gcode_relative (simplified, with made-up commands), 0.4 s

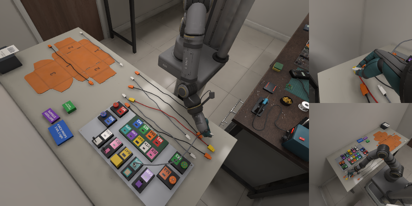R 350 360 68, -32 56 -76, 84 54 5, 0, tips 8 33 104, 13 48 106, 5 38 52. Base. Camera 747 357 696, -45 -36 -82, -67 74 5

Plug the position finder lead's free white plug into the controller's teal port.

G91 G1 X-6.2 Y32.1 Z-39.7 A1.0 B1.1 C2.4 S0.0
